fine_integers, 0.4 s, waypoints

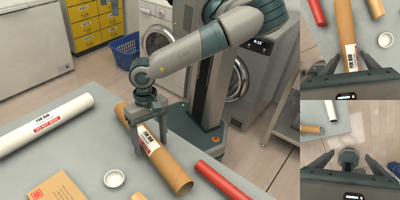R 521 42 322, 0 0 -100, 0 -100 0, 128. L 582 529 27, -1 18 -98, 100 7 0, 87. Camera 823 992 636, -36 -69 -63, -89 45 0
52055,4201,32169,31398,5,-36,12800,58214,52858,2679,-20454,-22049,-1824,8687

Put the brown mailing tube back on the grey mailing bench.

52047,4198,32180,31409,5,-17,12800,58244,52130,10815,-20459,-22047,-1828,8687
